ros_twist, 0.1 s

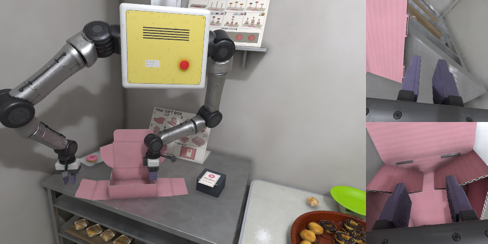R 85 30 80, 2 0 -100, -100 1 -2, 50. L 92 419 64, 0 0 -100, 2 100 0, 20. Base. Camera -911 87 722, 92 -18 -34, -17 -98 5

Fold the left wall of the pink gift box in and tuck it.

right_twist: {linear: {x: 0.000, y: 0.000, z: 0.000}, angular: {x: 0.00, y: 0.00, z: 0.00}}
right_gripper: {position: 0.050}
left_twist: {linear: {x: 0.004, y: 0.005, z: -0.005}, angular: {x: 0.00, y: 0.00, z: 0.00}}
left_gripper: {position: 0.020}
cmd_vel: {linear: {x: 0.000, y: 0.000}, angular: {z: 0.00}}
